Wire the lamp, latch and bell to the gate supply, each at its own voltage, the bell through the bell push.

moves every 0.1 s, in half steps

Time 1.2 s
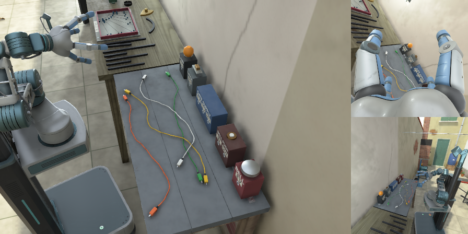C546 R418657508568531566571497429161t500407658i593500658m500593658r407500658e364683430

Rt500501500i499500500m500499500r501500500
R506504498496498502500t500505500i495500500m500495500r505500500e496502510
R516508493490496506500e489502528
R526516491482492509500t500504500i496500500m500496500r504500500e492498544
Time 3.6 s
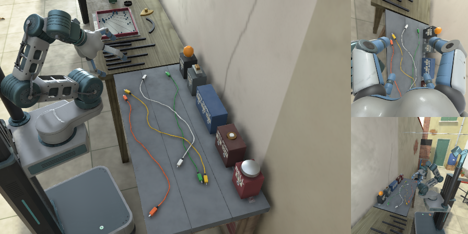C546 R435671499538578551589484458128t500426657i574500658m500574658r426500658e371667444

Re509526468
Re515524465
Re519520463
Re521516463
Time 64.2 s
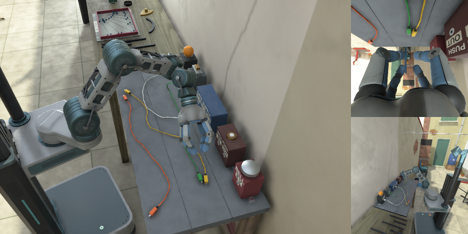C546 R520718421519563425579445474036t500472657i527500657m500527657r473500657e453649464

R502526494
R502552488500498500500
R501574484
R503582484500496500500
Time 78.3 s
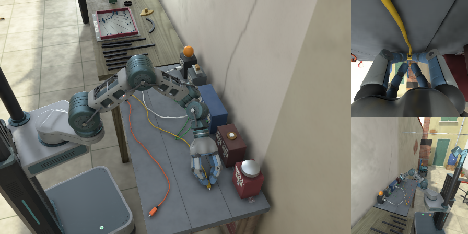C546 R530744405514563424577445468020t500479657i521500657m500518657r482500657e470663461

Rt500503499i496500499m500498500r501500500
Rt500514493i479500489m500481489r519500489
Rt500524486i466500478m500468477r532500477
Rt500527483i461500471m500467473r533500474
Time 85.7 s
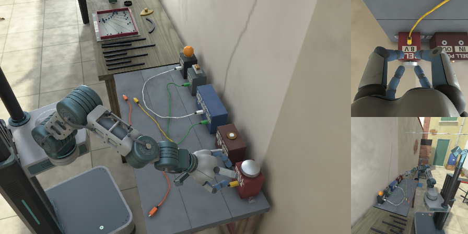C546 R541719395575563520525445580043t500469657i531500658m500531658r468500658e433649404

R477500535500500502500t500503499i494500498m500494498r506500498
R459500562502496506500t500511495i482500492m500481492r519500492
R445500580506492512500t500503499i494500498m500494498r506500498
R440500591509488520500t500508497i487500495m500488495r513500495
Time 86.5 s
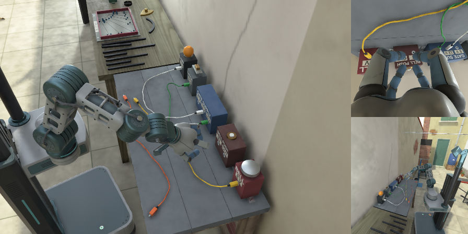C546 R518719429551577539528443577034t500473657i526500657m500526657r474500657e423640415

R438500595515480533500
R436498595515480533500
R440498595515478533500
R440500595515478533500
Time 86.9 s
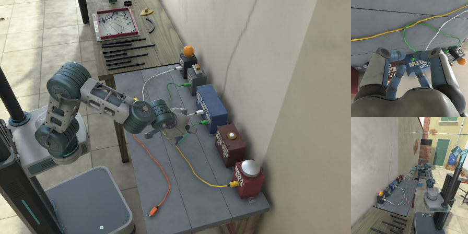C546 R506719446530581551530441575036t500472657i527500657m500527657r473500657e425640418

R438500595515480533500
R438500597515480533500
R440502597515480533500
R440502595515480533500
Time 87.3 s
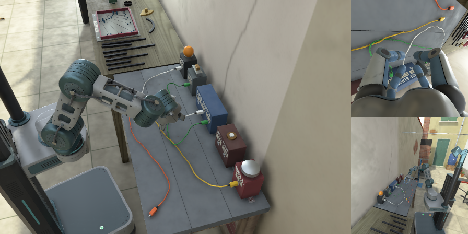C546 R491719469500578563534441573036t500472657i527500657m500527657r473500657e431641423

R438502595515480531500
R438504595517480531500
R438506597517480533500
R440508595515480531500
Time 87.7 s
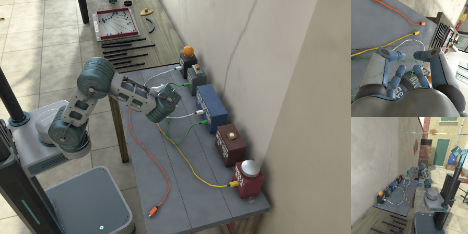C546 R477719489474568569538441572036t500472657i527500657m500527657r473500657e441643429

R440510595513482529500e550526542
R442512590511486522500e534520543
R445516582509490516500
R460516560
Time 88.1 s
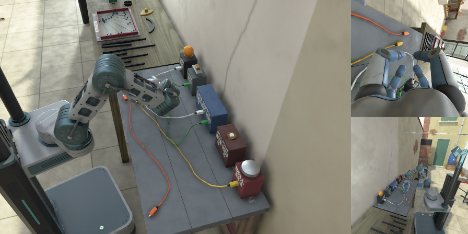C546 R465722507458558570539442571036t500472657i527500657m500527657r473500657e448647439

R477514533502498504500
R492506510
hold
R500500500
R500500500
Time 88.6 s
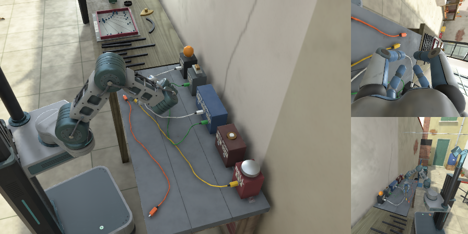C546 R463723510457557570540442571036t500472657i527500657m500527657r473500657e449647441

hold
R494506506
R485518515500498500500
R473536527500494500500
R466558537500492498500
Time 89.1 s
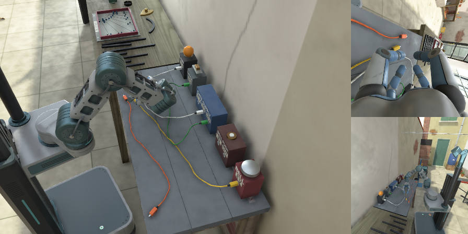C546 R460727513456557570538442572036t500472657i527500657m500527657r473500657e450648443

R466568537500492500500
R473566527
R485552515
R492534506498500498500
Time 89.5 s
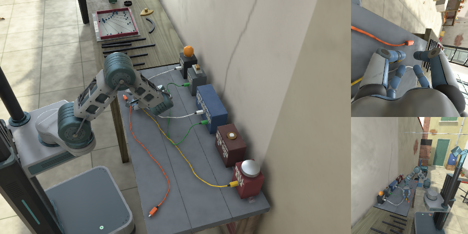C546 R454741519453557568536442573036t500472657i527500657m500527657r473500657e455653449

R498520502t500511500i489500500m500489500r511500500
R500518502t500507497i490500496m500490496r510500496
R500514500t500503500i496500500m500496500r504500500
R500506500t500501500i497500500m500497500r501500500
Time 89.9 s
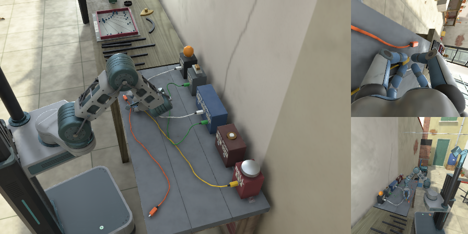C546 R454744519454557568535442573021t500479656i519500656m500519656r480500656e456654450

Rt500511496i485500493m500485493r517500492
Rt500521488i469500480m500469480r531500480
Rt500527483i465500473m500465473r540500471
Ri472500478m500472478r538500472
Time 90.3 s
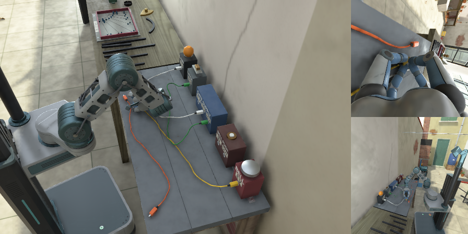C546 R454745519454558567535442574008t500482656i508500651m500509651r482500656e456654450

Ri473500479m500473479
hold
hold
R500488500
R500472498
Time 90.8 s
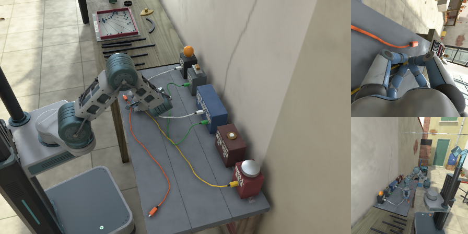C546 R454744519454558567535442574008t500482656i508500651m500509651r482500656e456654450

R504450492500504500500
R511436484500510500500
R526436459500520500500
R538444438502528500500
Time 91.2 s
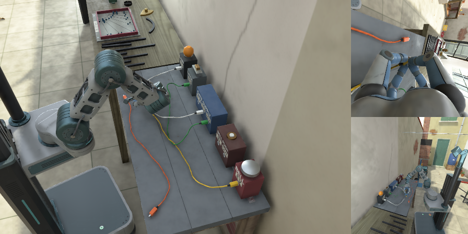C546 R458731513461558572542442570008t500482656i508500651m500509651r482500656e448647444

R543458428502534500500
R543474430500538502500
R543486432500538502500
R543490430500538500500
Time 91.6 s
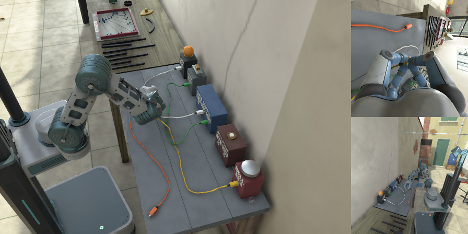C546 R467726501479558579558442557008t500482656i508500651m500509651r482500656e439643432

R541492430500538500500e458492452
R541494432500538500500e458494456
R541496432500538500500
R543496432500538500500
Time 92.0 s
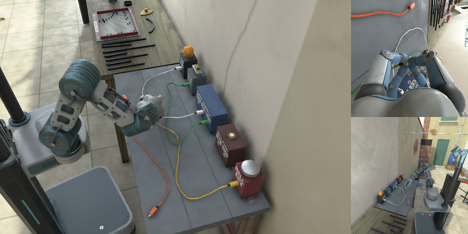C546 R476724486502557582572442539008t500482656i508500651m500509651r482500656e431641423

R543496432500538500500
R543498432500540500500
R541498432498540500500
R541498432498538500500
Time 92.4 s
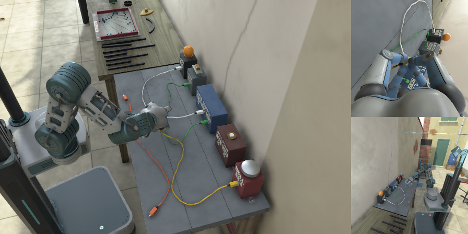C546 R486724471525558578580442517008t500482656i508500651m500509651r482500656e424640418

R543500432500538498500
R543502434500538500500
R543502434500540500500
R543500436500538500500
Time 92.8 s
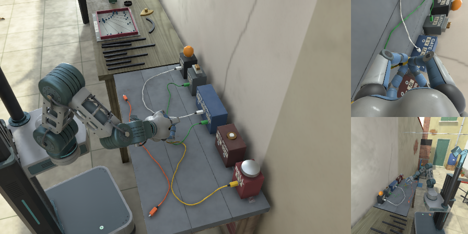C546 R496724457545558568582442495008t500482656i508500651m500509651r482500656e420639416

R545502434498538500500
R545504434498540500500
R545504436500540500500
R545504436500540500500
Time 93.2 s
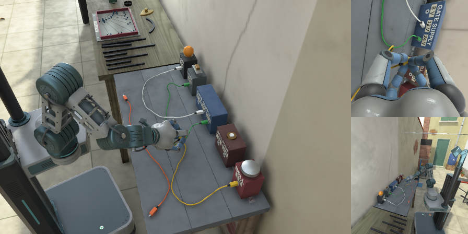C546 R507725441564558551576443469008t500482656i508500651m500509651r482500656e419638415

R547508438498538500500
R550512440498538500500
R556518440500538500500
R564526445500538498500e538512502
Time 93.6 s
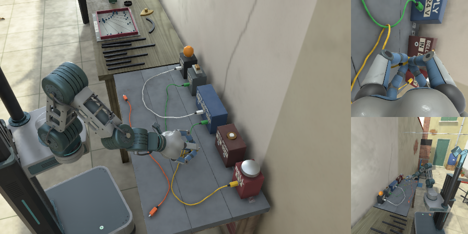C546 R518728427575558531565443450008t500482656i508500651m500509651r482500656e422638416

R573538469498532500500
R576546497498522500500
R569534513498512500500
R557516516500506500500
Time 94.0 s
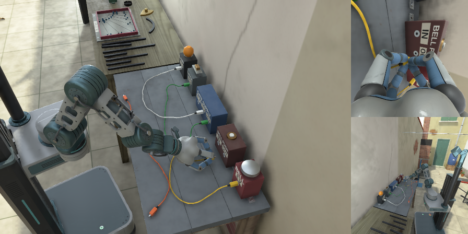C546 R532735426579558521558443442008t500482656i508500651m500509651r482500656e435643419

R541502512
R531502513
R524500509
R520500505
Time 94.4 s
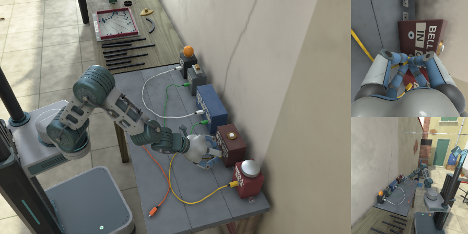C546 R540735428579558520557443441008t500482656i508500651m500509651r482500656e441645421

R518500503
R518498505
R520498507
R524500507
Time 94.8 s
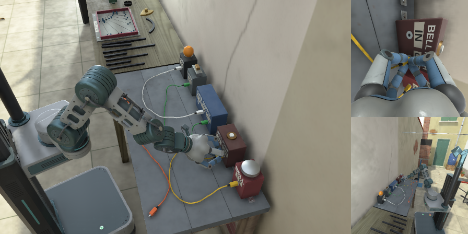C546 R541735428578559520558443441008t500482655i508500651m500509651r482500656e442645422

R520500505
hold
hold
R522500507
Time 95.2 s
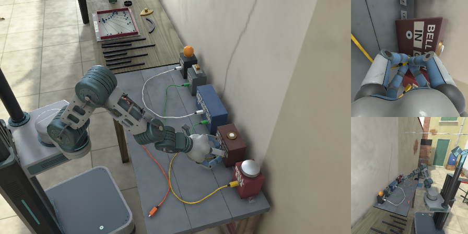C546 R542735428578559520558444441008t500482655i508500651m500509651r482500656e443646422

R526502509
R524504509
R528502509
hold
